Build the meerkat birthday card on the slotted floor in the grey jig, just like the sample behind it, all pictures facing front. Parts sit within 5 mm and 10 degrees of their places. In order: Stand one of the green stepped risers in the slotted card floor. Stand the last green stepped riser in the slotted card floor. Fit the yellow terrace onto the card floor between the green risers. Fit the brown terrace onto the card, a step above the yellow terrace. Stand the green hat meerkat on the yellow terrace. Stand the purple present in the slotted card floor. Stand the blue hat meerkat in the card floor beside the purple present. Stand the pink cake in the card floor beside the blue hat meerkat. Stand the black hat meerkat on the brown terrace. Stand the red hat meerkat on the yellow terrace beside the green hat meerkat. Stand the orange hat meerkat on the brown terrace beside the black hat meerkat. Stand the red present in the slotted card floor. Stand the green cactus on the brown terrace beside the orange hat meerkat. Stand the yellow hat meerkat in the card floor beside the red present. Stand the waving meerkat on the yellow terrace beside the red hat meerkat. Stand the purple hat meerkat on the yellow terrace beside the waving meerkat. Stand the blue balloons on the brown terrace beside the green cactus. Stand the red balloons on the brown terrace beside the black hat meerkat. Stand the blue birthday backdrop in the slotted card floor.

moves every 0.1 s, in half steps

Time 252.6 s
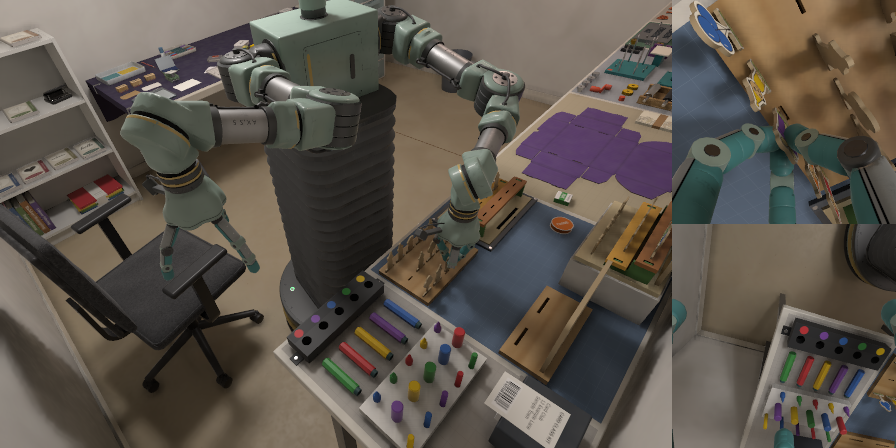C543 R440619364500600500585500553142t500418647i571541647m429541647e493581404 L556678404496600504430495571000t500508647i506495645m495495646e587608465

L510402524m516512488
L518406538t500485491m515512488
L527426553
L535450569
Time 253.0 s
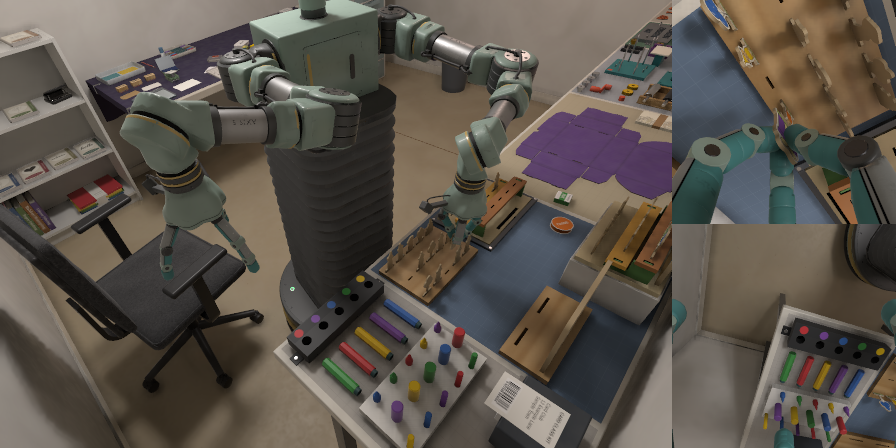C543 R440619364500600500585500553142t500418647i571541647m429541647e493581404 L559663409496600503430495571000t500508646i506495645m495495646e594598468

L546474589e567494570
L555490607i486512490
L561500618
L564502625
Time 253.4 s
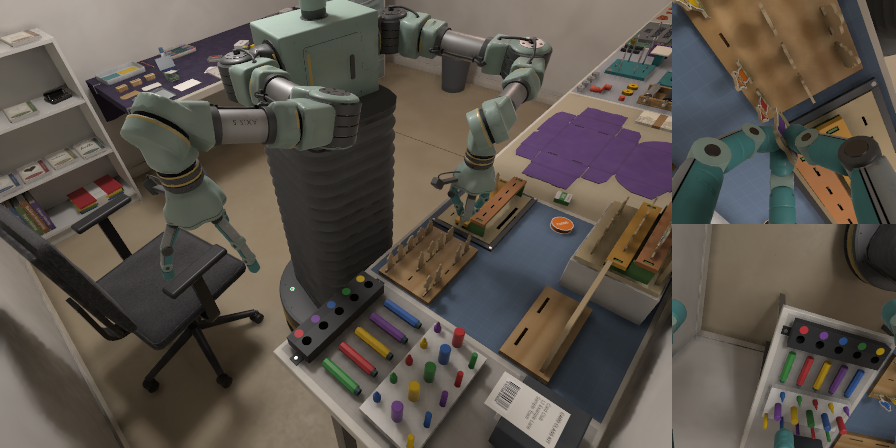C543 R440619364500600500585500553142t500418647i571541647m429541647e493581404 L568662426496600503430495571000t500508646i506495645m495495646e606597482

L564504627t500484491i487512490m514513489
L564504627
L564504625
L564504625
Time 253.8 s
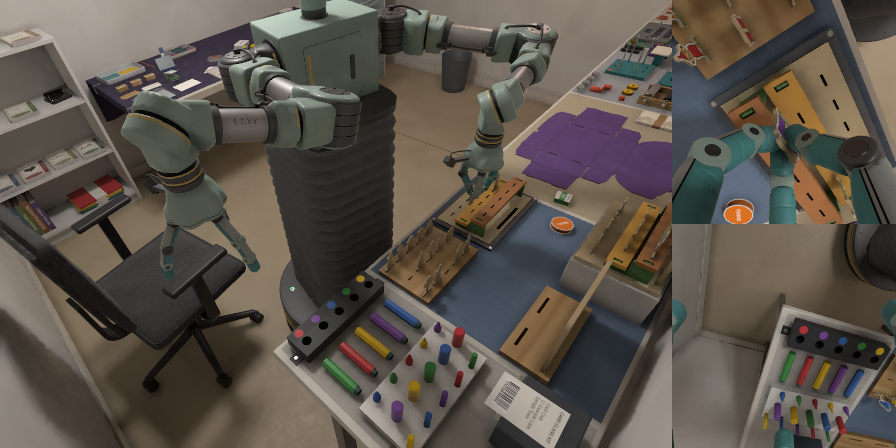C543 R440619365500600500585500553142t500418647i571541647m429541647e493581404 L579663447496600503430495571000t500509647i506495645m495495646e617596502

L564504625
L562504624
L562502624i487513490
L560504622
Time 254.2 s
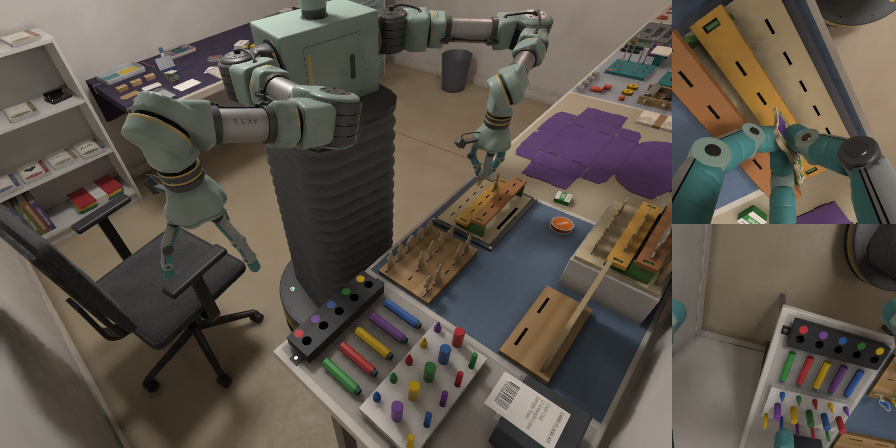C543 R440619365500600500585500553142t500418647i571541647m429541647e493581404 L590664467496600503430495571000t500509647i506495645m495495646e623595524

L554514611
L547526593
L535548571i488513490m513514489
L524566551
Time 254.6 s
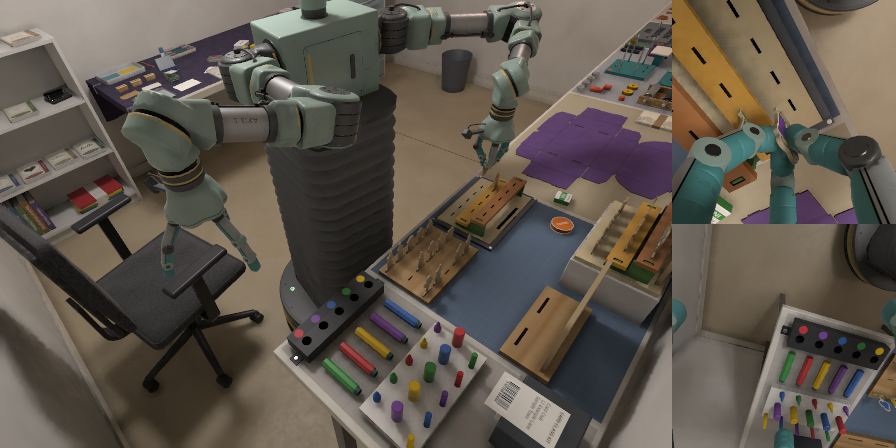C543 R440619365500600500585500553142t500418647i571541647m429541647e493582404 L598669482496600504430495571000t500509647i506495645m495496646e623595544

L513574531
L506568515
L501546506
hold
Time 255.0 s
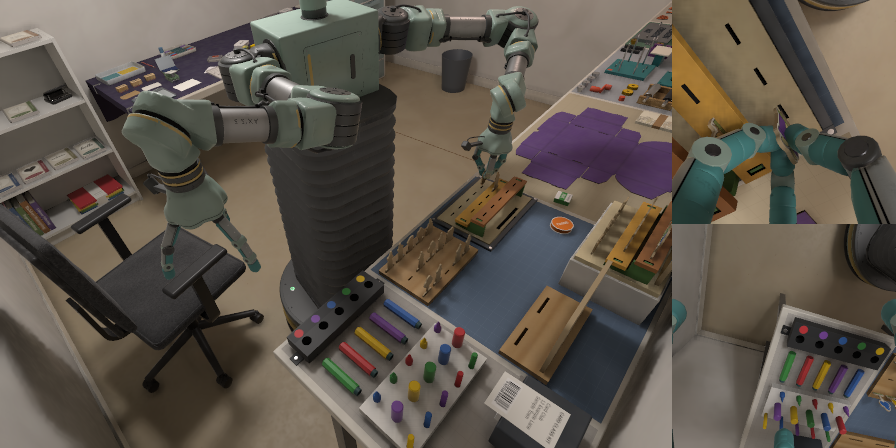C543 R441619365500600500585500553142t500418647i571541647m429541647e493582404 L599680485496600504430494571000t500509647i506495645m495496646e622600546

hold
hold
Lt500483490i489514491
hold
hold
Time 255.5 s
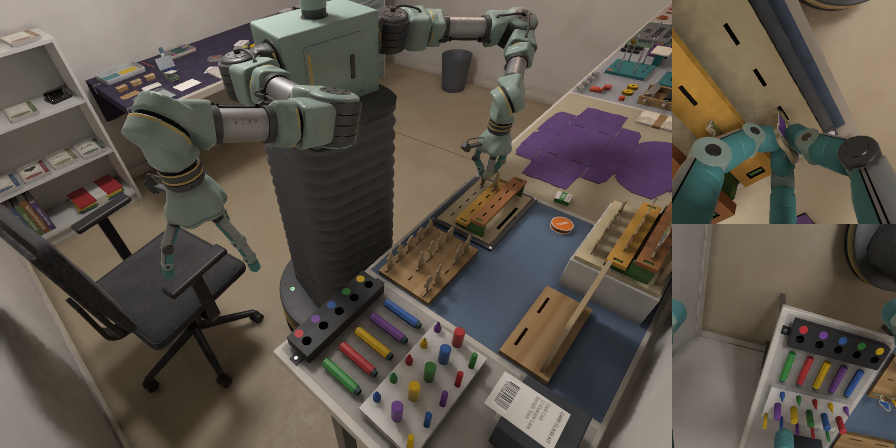C543 R440619365500600500585500553142t500418647i571541647m429541647e493582404 L599680485496600504430494571000t500509647i506496646m495496646e622600546

Lt500484491i484510488m516511488
L496496497
hold
hold
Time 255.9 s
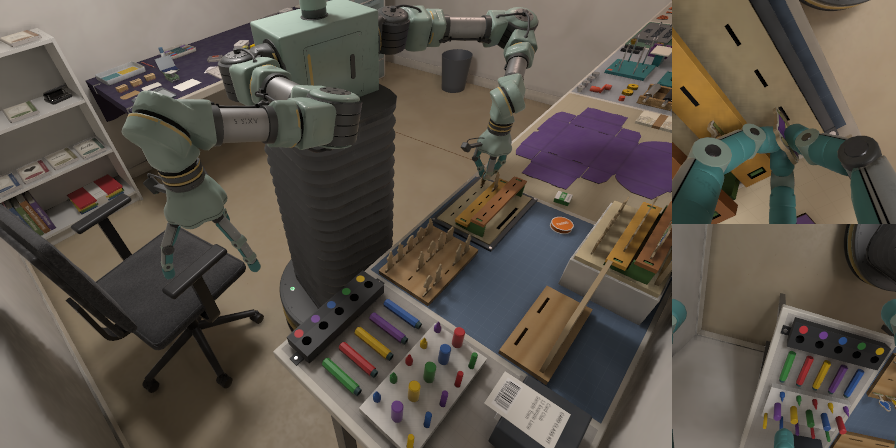C543 R440619365500600500585500553142t500418647i571541647m429541647e493582404 L599680484496600504430495571000t500509647i506495645m495495646e622600546

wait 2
L498500502
L498504502500502502500
L497506504
L497506504
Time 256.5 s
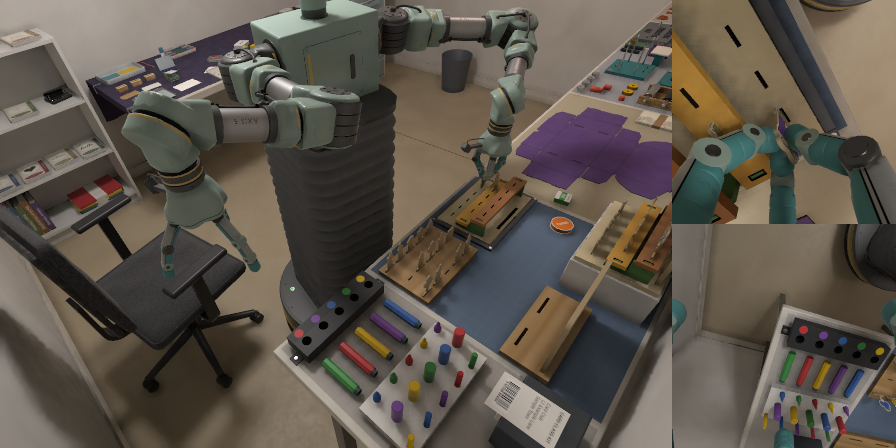C543 R440619365500600500585500553142t500418647i571541647m429541647e493582404 L599681484495600504430494572000t500509647i506495645m495495646e622600546

L498506502
L498506502
L498506500
L498508502
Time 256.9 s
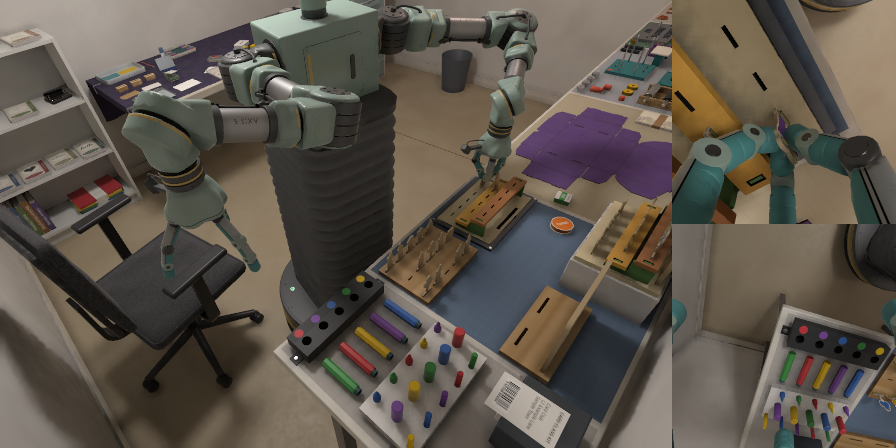C543 R440619365500600500585500553142t500418647i571541647m429541647e493582404 L599683484495600504431494572000t500509647i506495645m495495646e622601546

L498510502
L498512502
hold
hold
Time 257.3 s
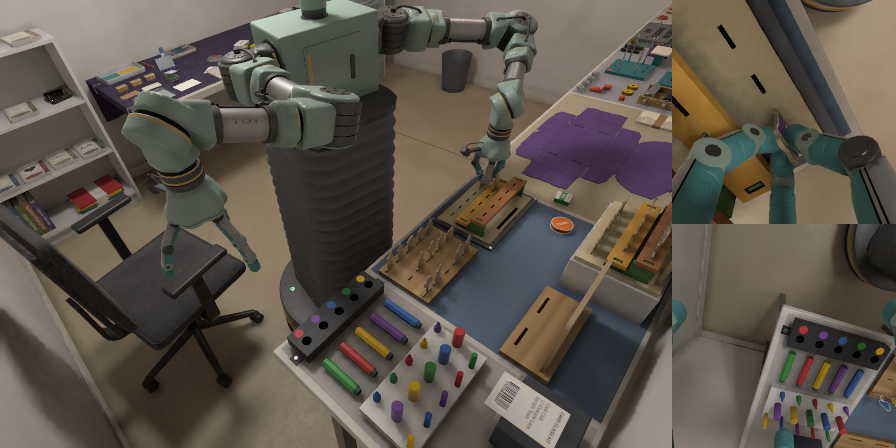C543 R440619365500600500585500553142t500418647i571541647m429541647e493582404 L599684485495600504431494572000t500509647i506495645m495495646e622602546

hold
hold
Lt500492496i492506495m509506495
Lt500501500i499500500m501500500
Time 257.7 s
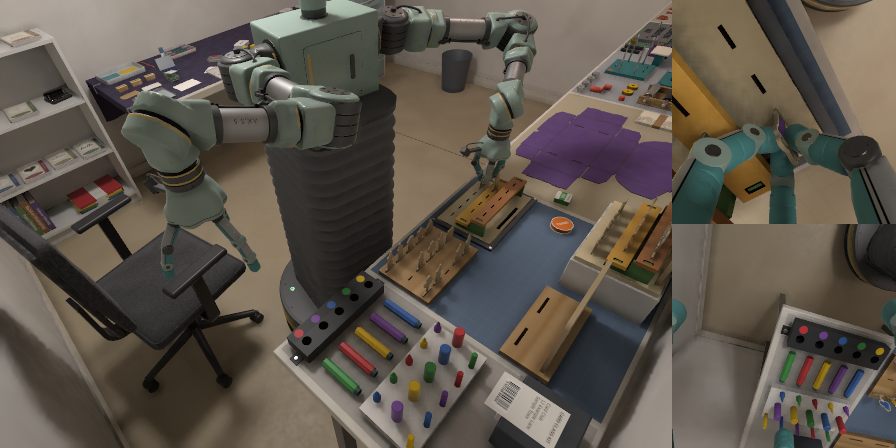C543 R440619365500600500585500553142t500418647i571541647m429541647e493582404 L599684485495600504431494572000t500509647i506495645m494495646e622602546

Lt500501500i501499500m499499500
Lt500502500i502499500m498499500
Lt500503499i503499499m497499499
Lt500507499i506497500m494497500
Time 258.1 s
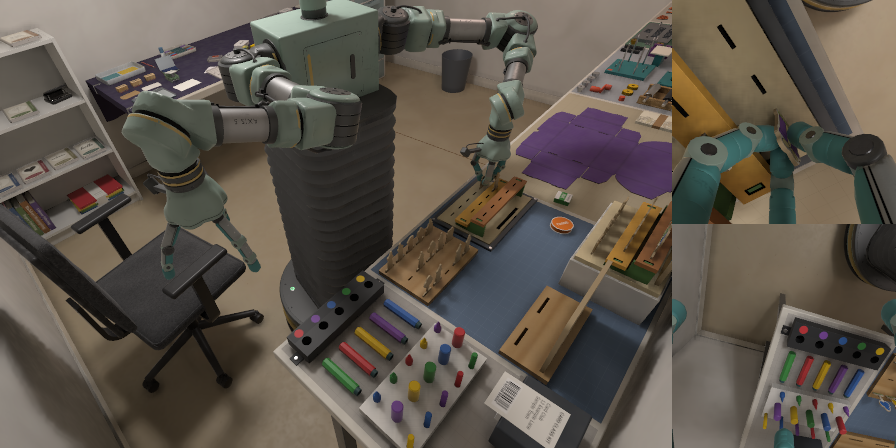C543 R441619365500600500585500553142t500418647i571541647m429541647e493582404 L599685484495600504431494572006t500512647i508494645m492494646e622602545

Li506498501m493497501
Lt500503500
hold
Li502500500
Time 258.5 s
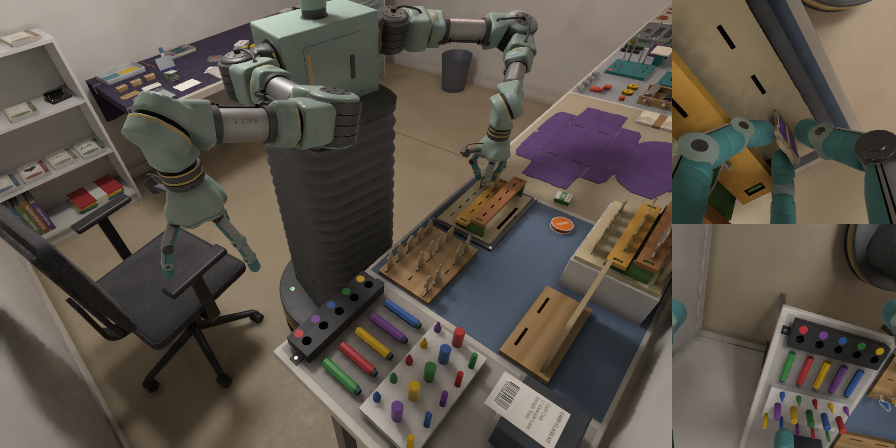C543 R440619365500600500585500553142t500418647i571541647m429541647e493582404 L599685485495600504431494572017t500517646i514492646m486491647e622602546

Lm499500500
L498496500
hold
hold
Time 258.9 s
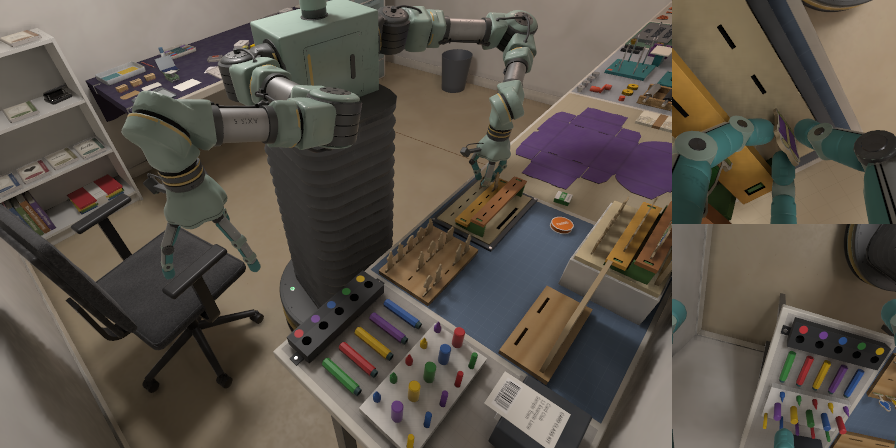C543 R440619365500600500585500553142t500418647i571541647m429541647e493582404 L599685484495600504431494572018t500517646i515492646m485491647e622602545

L498488500
L498472500
L498448500
L494422497
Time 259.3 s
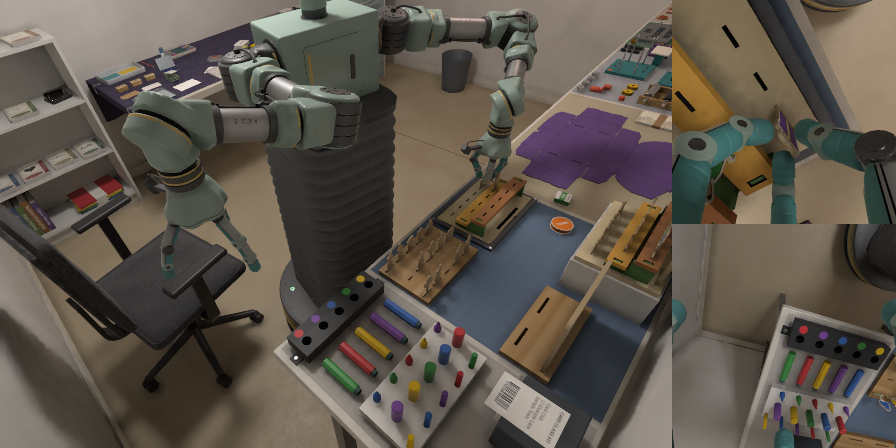C543 R441619365500600500585500553142t500418647i571541647m429541647e493582404 L599681484495600504431494572019t500517646i515492646m485491647e622601546

L488410488
L476408472
L462418449
L446430426
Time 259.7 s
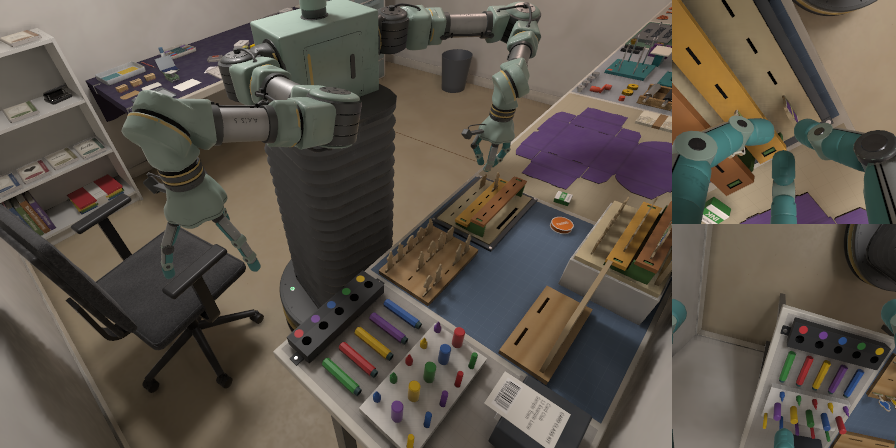C543 R440619365500600500585500553142t500418647i571541647m429541647e493582404 L597667480495600503431494572019t500517646i515492646m485491647e623596543

L433448407
L423464395
L417478390
L416484388
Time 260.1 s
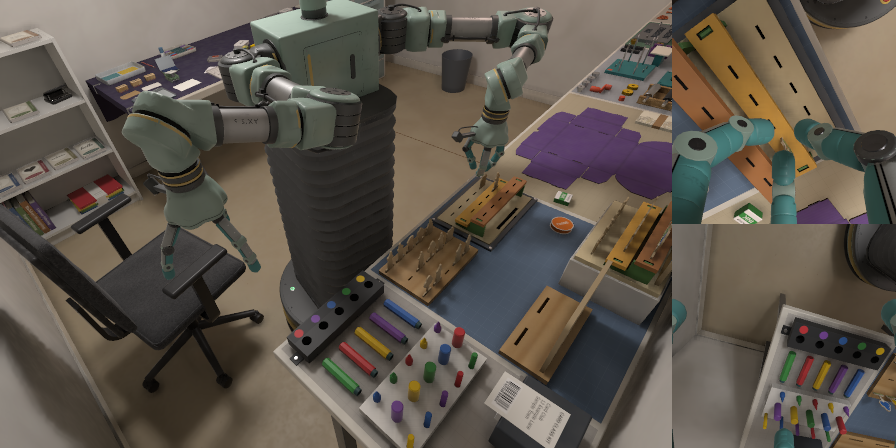C543 R441619364500600500585500553142t500418647i571541647m429541647e493582404 L585661464495600504431494572019t500517646i515492646m485491647e623594523

L418488388
L418490387
L418492387498498498500
L416496388e437512368
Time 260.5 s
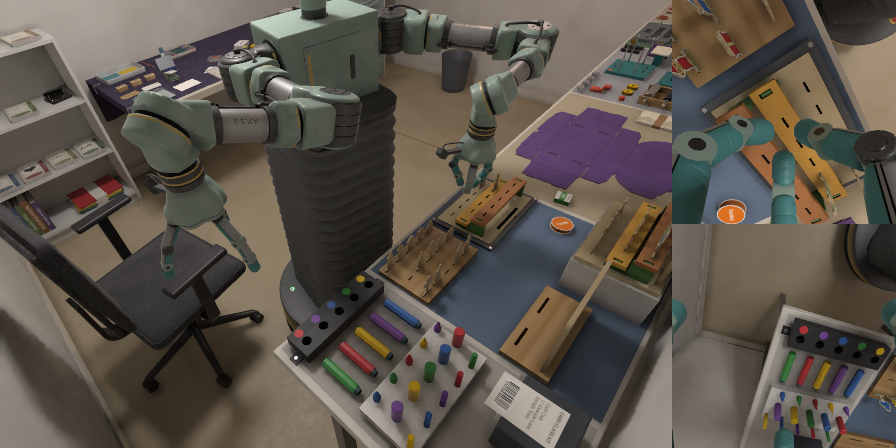C543 R440619365500600500585500553142t500418647i571541647m429541647e493582404 L572659445496600504430494572019t500517646i515492646m485491647e616595499

L419506393e433516379
L424520400e429524391
L438536414e436530412
L452552435e444540434
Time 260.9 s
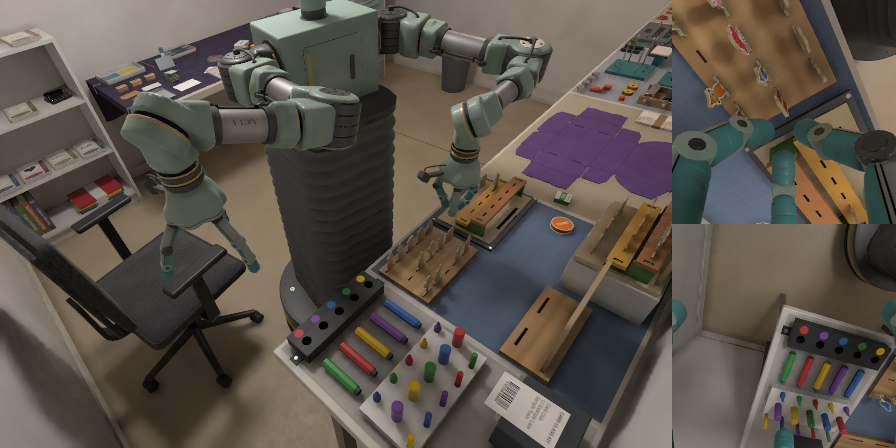C543 R440619364500600500585500553142t500418647i571541647m429541647e493581404 L559662428496600504430495571019t500517646i515492646m485491647e605598481

L469568458e460550461
L483580479e473558481
L493578493
L498564502
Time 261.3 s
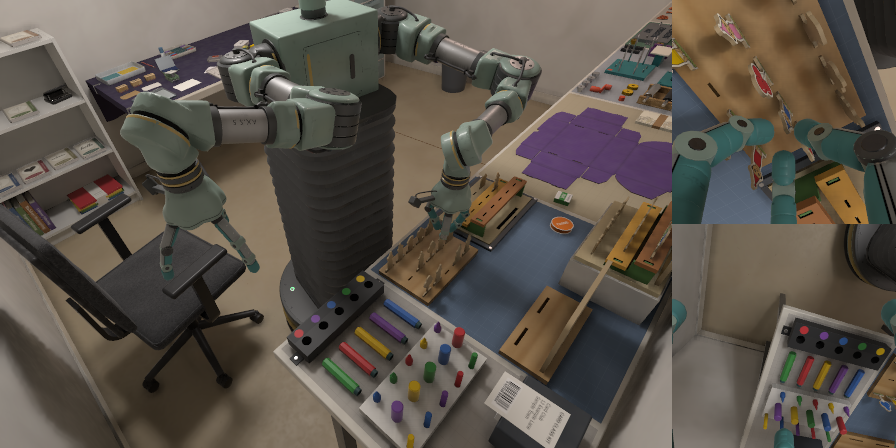C543 R440619364500600500585500553142t500418647i571541647m429541647e493581404 L555674422496600504430494571019t500517646i515492646m485491647e599606476

L499540504
hold
L500506502
hold
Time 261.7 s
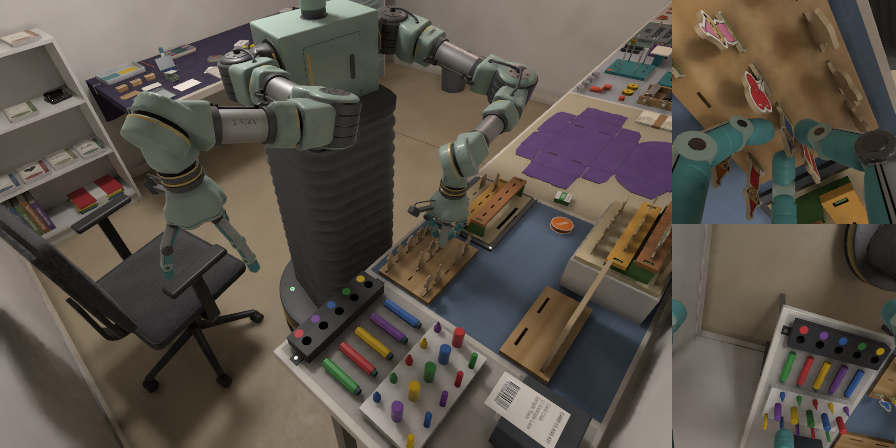C543 R440619364500600500585500553142t500418647i571541647m429541647e493581404 L555680422496600504430495571019t500517646i515492646m485491647e599609476

hold
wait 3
L501496504
hold
hold
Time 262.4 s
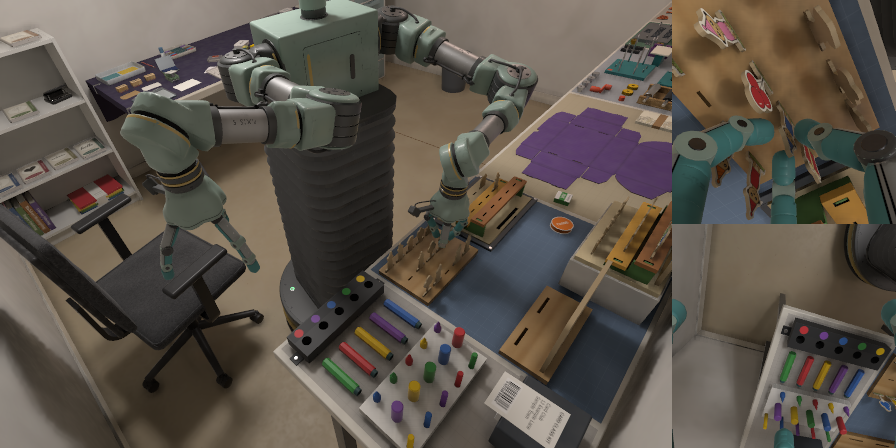C543 R440619364500600500585500553142t500418647i571541647m429541647e493581404 L555680422496600504430495571019t500517646i515492646m485491647e599609476

L501498504
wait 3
Lt500496500i497501500m504503500
Lt500495500i497502500
L498498502t500495500i496502500m505503499
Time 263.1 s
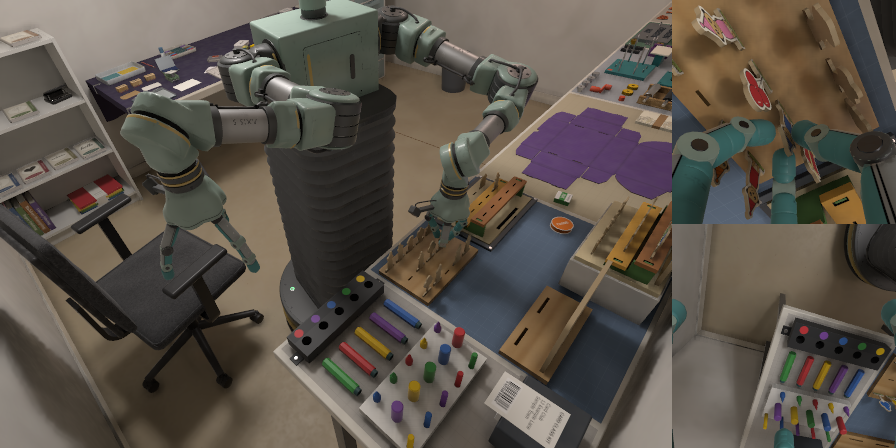C543 R440619364500600500585500553142t500418647i571541647m429541647e493581404 L555680422496600504430495571013t500514646i513492646m487493647e599609476

Lt500495500i496502500m505503499
Lt500495500i496502500m504502500
Lt500501500i496502500m502501500
Lt500501500i496503500m499500500
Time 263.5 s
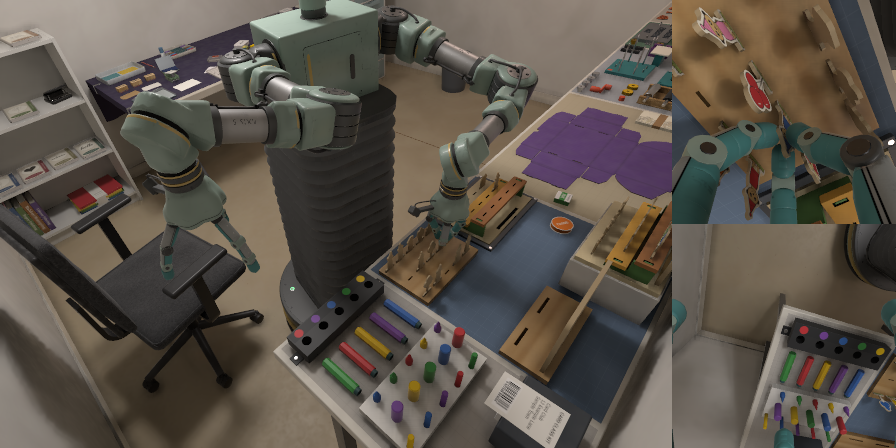C543 R440619364500600500585500553142t500418647i571541647m429541647e493581404 L555680422496600504430495571006t500511647i510494647m491494647e599609476

Li496503500
Li495503500
Lt500495497i496503497m505503497
Lt500489494i490507492m513507493
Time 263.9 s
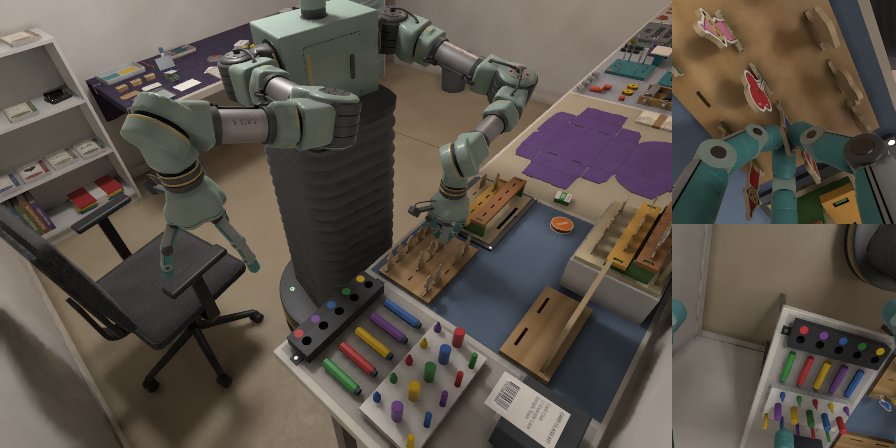C543 R440619364500600500585500553142t500418647i571541647m429541647e493581404 L555680422496600504430495571004t500512647i506496647m491495646e599609476

Lt500484491i485510487m518511488
Li484510488m517511488
hold
Lm516510489
Lt500486493i484510488
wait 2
L500494502
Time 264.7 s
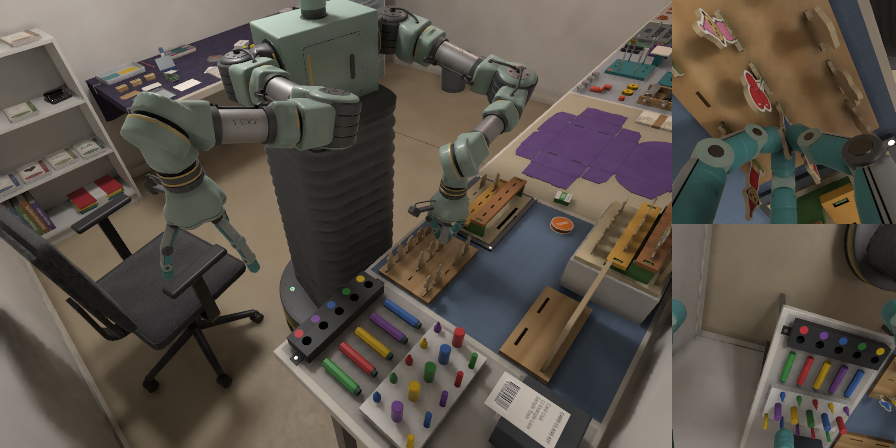C543 R440619364500600500585500553142t500418647i571541647m429541647e493581404 L555680422496600504430495571000t500510646i505496645m494496645e599609476

L500484502
L499466504
L499434504
L501404506
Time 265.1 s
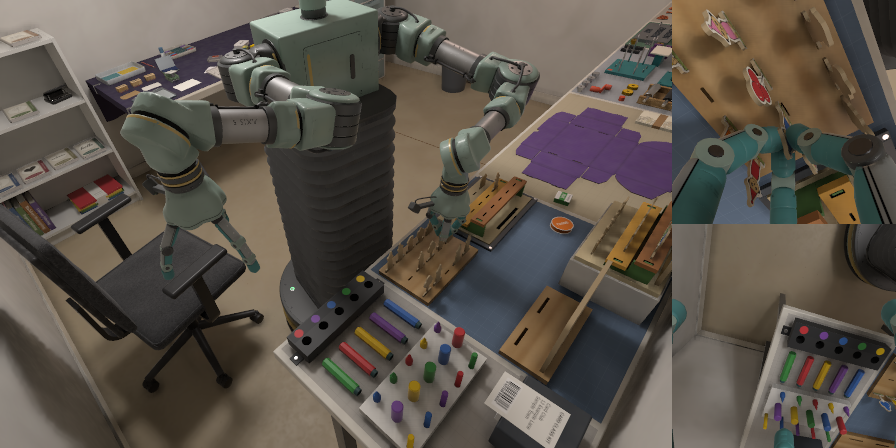C543 R440619364500600500585500553142t500418647i571541647m429541647e493581404 L555676423496600504430495571000t500510646i505496645m494496645e600607476

L508378514
L514368523
L522374538e528428527
L532388552
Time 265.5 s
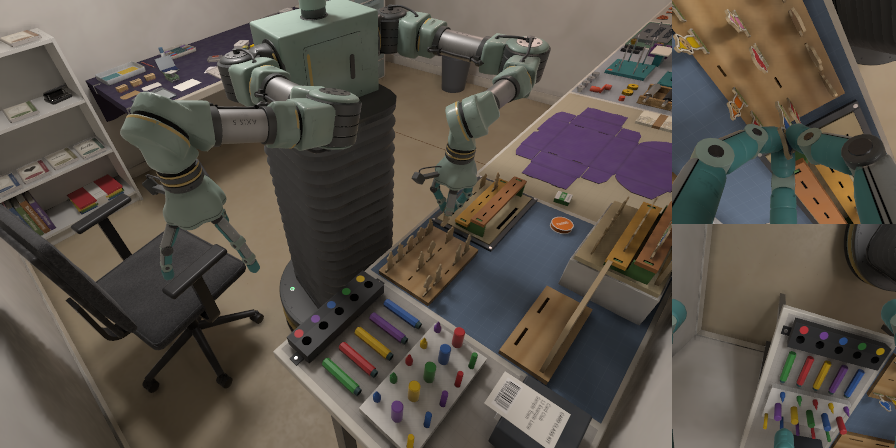C543 R440619364500600500585500553142t500418647i571541647m429541647e493581404 L557655425496600503430495571000t500510646i505496645m494496645e603593478

L541418568
L551446580
L561480596
L569506607
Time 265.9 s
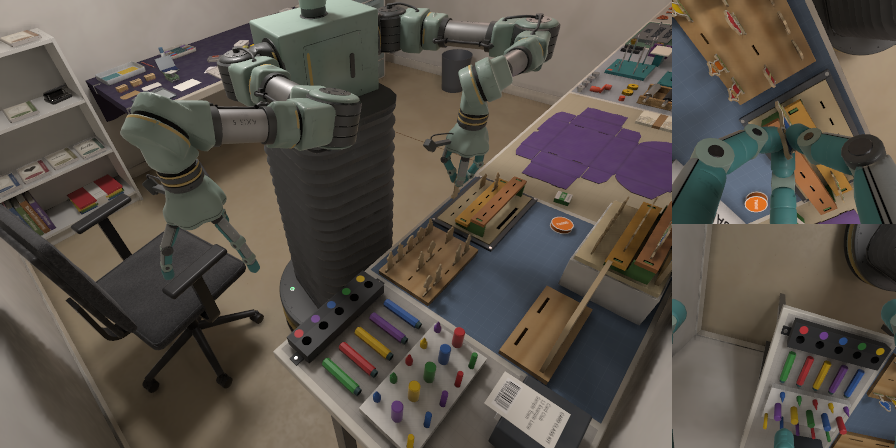C543 R440619364500600500585500553142t500418647i571541647m429541647e493581404 L565645437496600503430495571000t500510646i505496645m494496645e611587490

L574524614
L575534616
L575540616
L573546616
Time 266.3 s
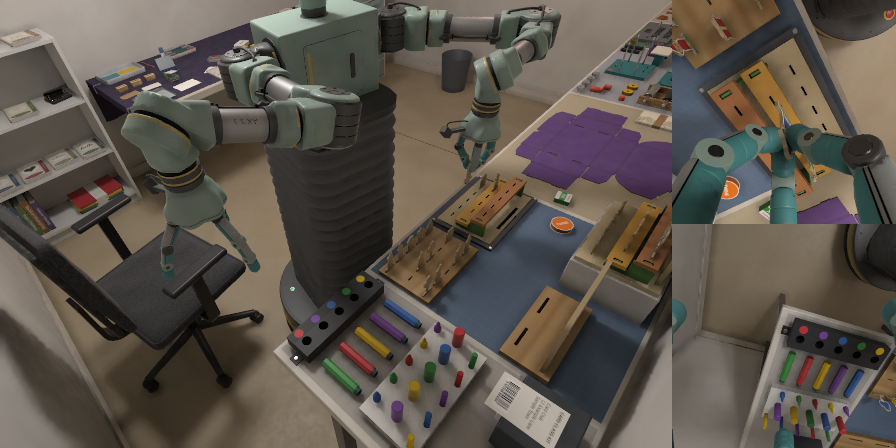C543 R440619365500600500585500553142t500418647i571541647m429541647e493581404 L578650456496600503430495571000t500510646i505496645m494496645e620589511

L571558609
L564570600
L551588584
L538598563
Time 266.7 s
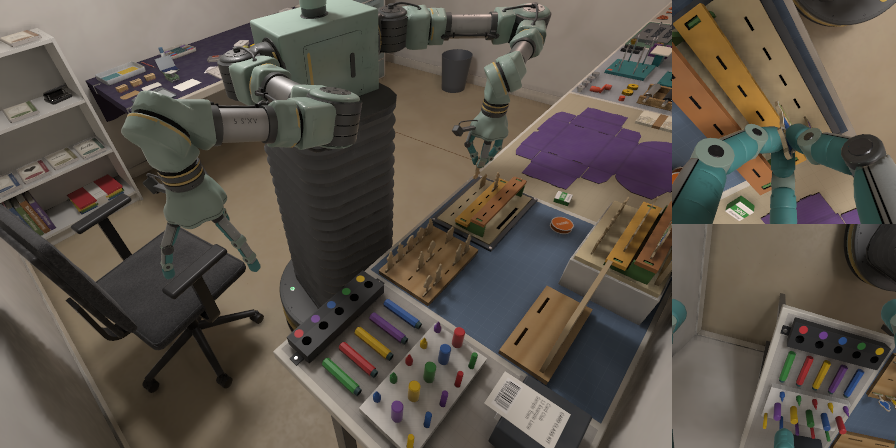C543 R440619365500600500585500553142t500418647i571541647m429541647e493581404 L589661472496600503430495571000t500510646i505496645m494496645e623594532

L522596540
L511580520
L503552509
hold
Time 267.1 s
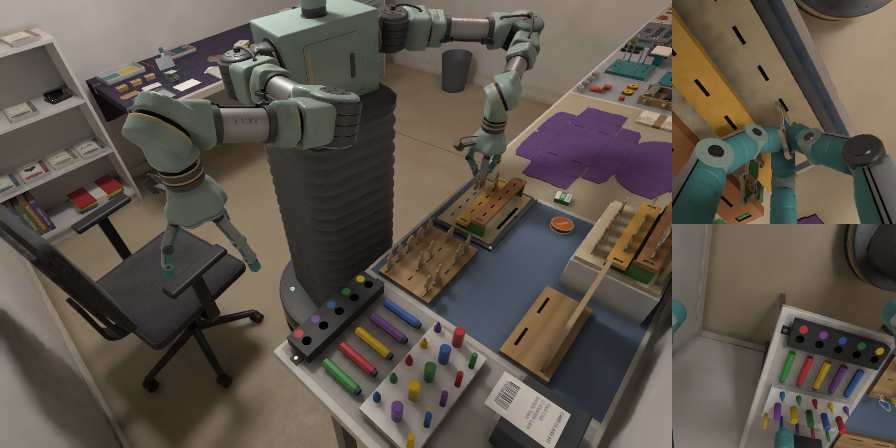C543 R441619365500600500585500553142t500418647i571541647m429541647e493582404 L592676477496600504430495571000t500510646i505496645m494496645e623600537

hold
hold
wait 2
L498496500
L496496497
